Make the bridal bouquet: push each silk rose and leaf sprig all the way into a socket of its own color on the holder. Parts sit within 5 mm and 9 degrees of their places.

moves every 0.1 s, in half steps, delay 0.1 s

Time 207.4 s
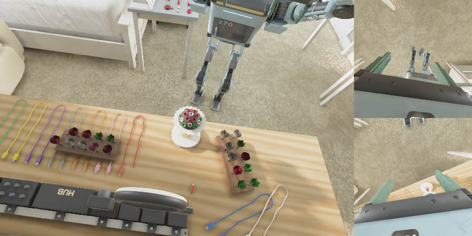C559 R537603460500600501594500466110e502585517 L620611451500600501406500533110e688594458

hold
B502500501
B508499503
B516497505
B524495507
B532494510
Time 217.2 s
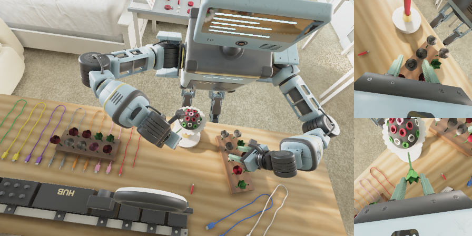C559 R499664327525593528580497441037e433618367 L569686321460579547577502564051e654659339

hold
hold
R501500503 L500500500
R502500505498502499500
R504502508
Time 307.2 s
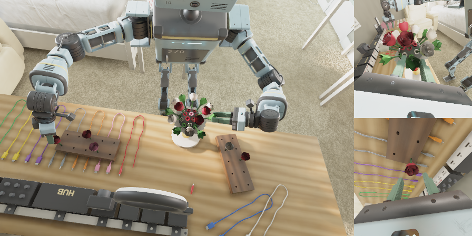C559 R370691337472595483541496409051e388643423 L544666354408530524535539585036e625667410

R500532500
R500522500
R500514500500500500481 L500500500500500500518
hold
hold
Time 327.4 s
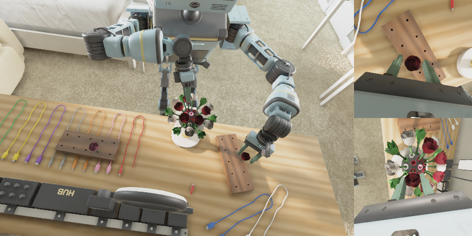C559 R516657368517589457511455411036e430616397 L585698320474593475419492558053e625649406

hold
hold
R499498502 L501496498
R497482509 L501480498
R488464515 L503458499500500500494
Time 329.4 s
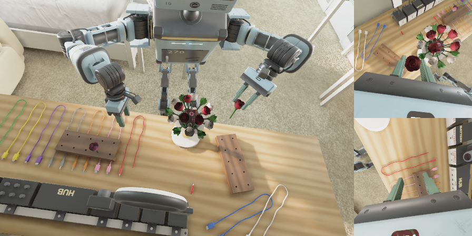C559 R449669346507598484480485403051e398631413 L559637353453579461442506581037e638628419

R407546457513518505500 L417490575481518506500
R413544457511516504500 L417510562482516504500
R421544460509512505500 L423528545486512504500
R433542466505508504500 L439544523492508504500e481510481
R446540473503506503500 L456550504495504502500e485516482
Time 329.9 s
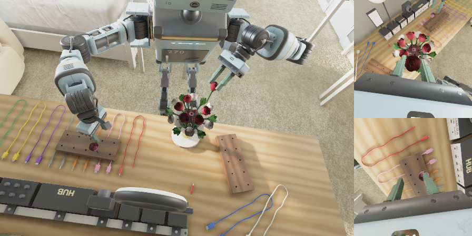C559 R424681335502600495467496406051e400635410 L538636370445570455454519587037e636627417

R463536479 L473546493497502501500e490518486
R476532485 L482536490
R487520493 L492522493
hold
hold
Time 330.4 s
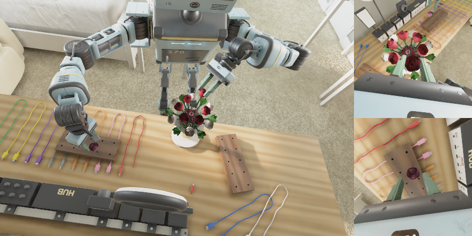C559 R415690330501600497465497407051e402639408 L530647369443569455455520587037e633631413

hold
R501500498
hold
L501500498
L500502494
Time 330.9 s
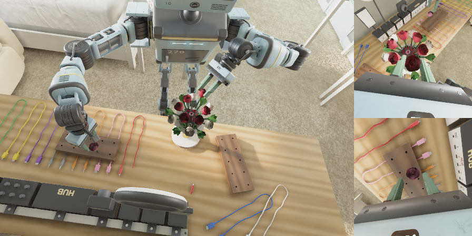C559 R415690330501600496464497407051e402639408 L530647369443569455455520587037e633631414

L500504489501500498500
L497508490
L496510494500500500500
L497510497
L499510497
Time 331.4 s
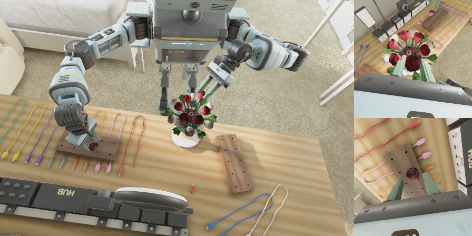C559 R415690330501600496465497407051e402639408 L530648368444569455455520587037e633632413

L497510497
L498510495
L498510495
L497510497499500502500
L497510497
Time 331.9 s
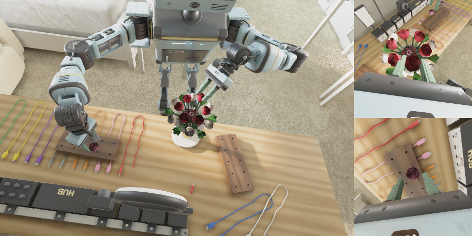C559 R415690330501600496465497407051e402639408 L529651367444569455455520587037e632633412

L498510495
L498510495
L497510497
L497510497
L497510497
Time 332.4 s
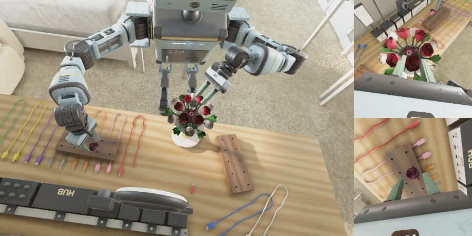C559 R415690330501600496465497407051e402639408 L528654365443569455455520587037e632635411

L497510497497500501500
L497510497
L500500500503500499500
L501500498503500499500
hold
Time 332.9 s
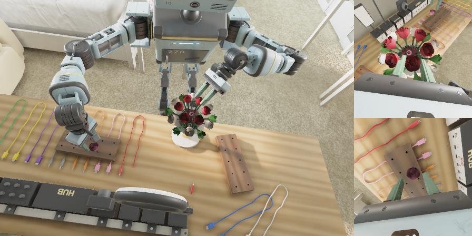C559 R415689330501600496465497407051e402639408 L528655365443568454455521587037e632636411

hold
hold
hold
R501518498
R501536498501500498500
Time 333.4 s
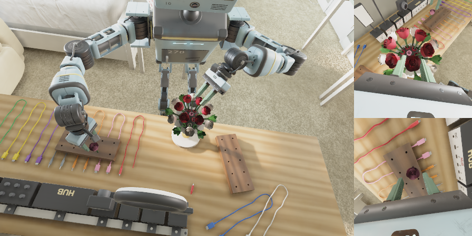C559 R415690330501600496465497407051e402639408 L528655365443568454455520587037e632636411

R501542498
R500536500
R500524500 L500500500
R500514500500500500481 L500500500500500500513
hold
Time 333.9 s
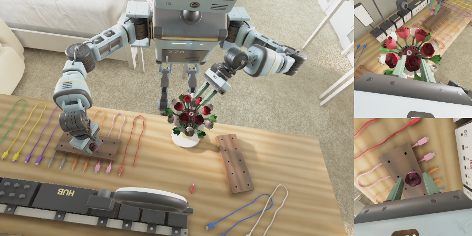C559 R415699330501600497464498407051e402643407 L528655365443568454455520587037e632636411

hold
hold
R500496500 L499496502
R500478500500500500495 L506482508
R499456502 L516466516
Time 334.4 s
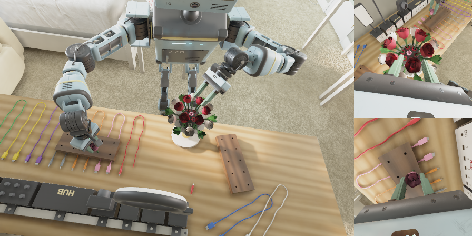C559 R415698329501600497465498407036e402643407 L528654365443568455455520587050e632636411

R504436506 L538464526502498494500
R511422506 L562472534504496489500
R526408509500502500500 L584482538509494480500
R546400514500504500500 L602494542514492471500e537470547
R562402517502510501500 L609500545518492466500e538472549
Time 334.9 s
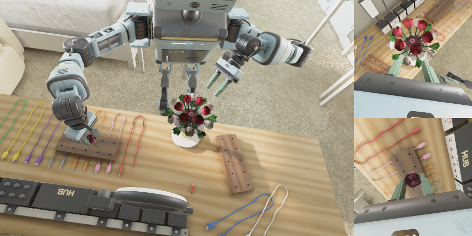C559 R419678331502600496463497407036e402636408 L544647374452576456455521586050e639631418

R571410521503516499500 L613504546519492464500e534478548
R581416522503520499500 L616506545520490462500e531484545
R586420522503524499500 L616506545518490462500e527488543
R591426523503524499500 L610506543517490464500e526494541
R593432524502524501500e546448489 L601506539516492467500e523498538
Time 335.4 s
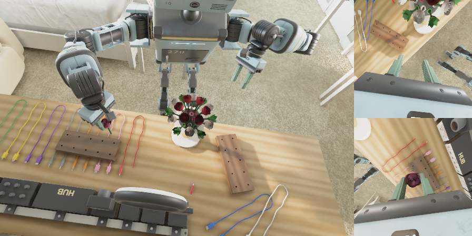C559 R440654337502600498448499415036e409625405 L574648386483593467455522586050e648626432

R598436524502524501500e551440493 L586504532513494475500e521502537
R600438524503524499500 L575502528510494482500
R601442525503524499500 L558502522
R603448526502524501500 L543502517
R605452526500524500500 L524500510501500498500
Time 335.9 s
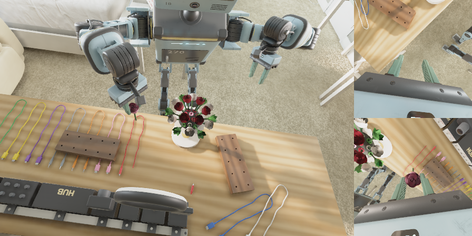C559 R467637343501600499430500429036e424612402 L594648394500597475454522586050e655627442

R607454527500524500500
R610462526503524499500
R612470526503524499500
R613480527500524500500
R612496526500522500500
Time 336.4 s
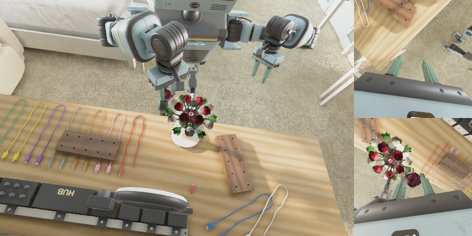C559 R497627350500600500415500447036e445604400 L596648395501597475455523586050e656628445

R601520525502518501500e569496503
R584542521500514500500
R559556514501510498500
R533564507
R514556503
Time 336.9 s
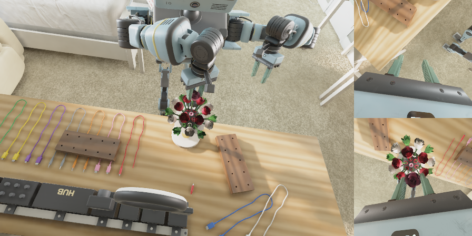C559 R520636355500600501409500459036e461604399 L596648395501597475455523586050e656628445

R504544501
R502524501 L500500500
hold
hold
hold
R497502501
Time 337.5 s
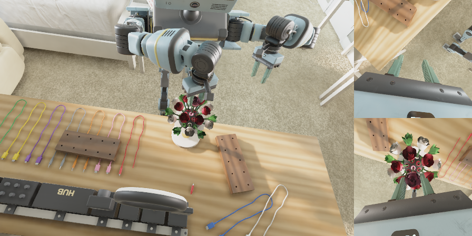C559 R521643356500600501409501459036e459608397 L596648395501597475455523586050e656628445

R499506504
R498510506498500499500
R499510504
R499510502
R500510500
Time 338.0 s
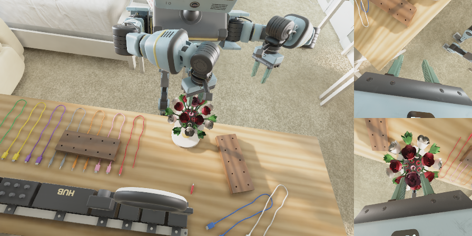C559 R520645356500600500409501459036e457609397 L596648395501597475455523586050e656628445

R500512500
R500512500
R498512499
R498510499
R500512500
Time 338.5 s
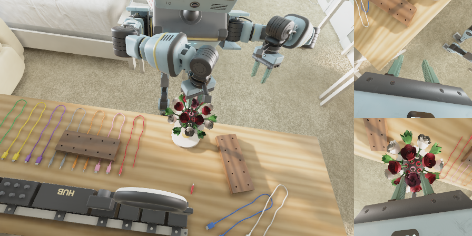C559 R520649356500600500409501459036e456610396 L596648395501597475455523586050e656628445

R500512500
R500512500
R500510500
R500512500
R500512500
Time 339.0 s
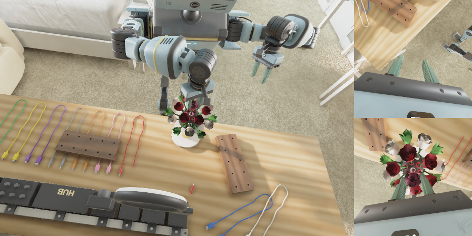C559 R520652356500600500409500459036e455612395 L596648395501597475455523586050e656628445

R500512500
R500510500
R500510500
R500500500
hold
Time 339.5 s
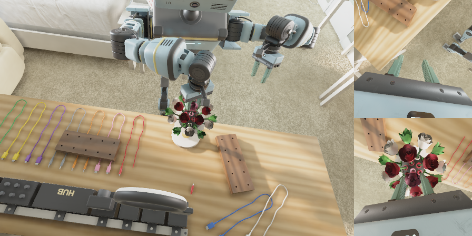C559 R520653357501600500409500459036e455612395 L596648395501597475455523586050e656628445

hold
hold
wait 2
R500500500500500500515
hold
hold
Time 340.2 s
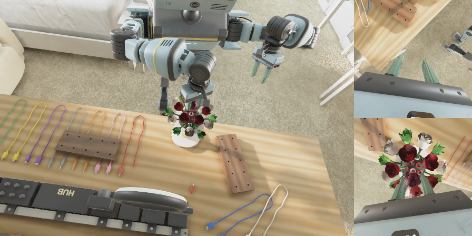C559 R520653356500600500409500459037e455612395 L596648395501597475455523586050e656628445

hold
R500488500
R500468500
R494448504
R485436512
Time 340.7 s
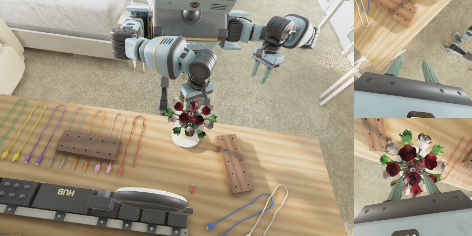C559 R520650356501600500409501459051e456611395 L596648395501597475455523586050e656628445

R470426519500500500519
R456418529
R448418535
R447422537
R453432532
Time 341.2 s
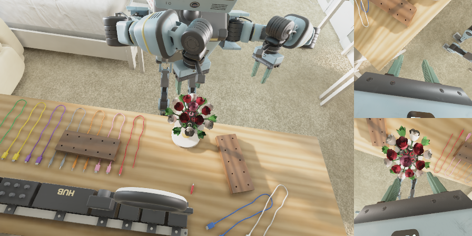C559 R511630363501600500409501459070e450602400 L596648395501597475455523586050e656628445

R458442528
R465452522
R473460518
R481474512
R492488506
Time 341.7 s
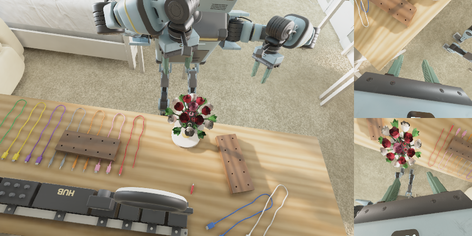C559 R501615370501600500409501459070e442596406 L596648395501597475455523586050e656628445

hold
hold
hold
hold
hold
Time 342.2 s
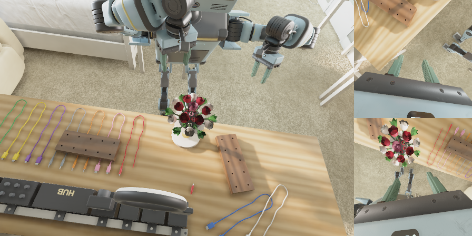C559 R500613371501600500409501459070e442595406 L596648395501597475455523586050e656628445

hold
hold
hold
hold
hold
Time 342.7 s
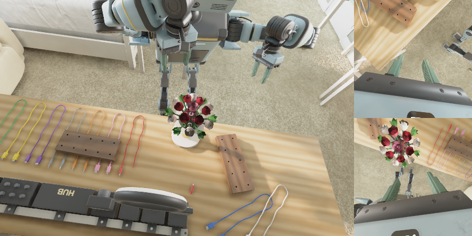C559 R500613371501600500409501459070e442595406 L596648395501597475455523586050e656628445

done
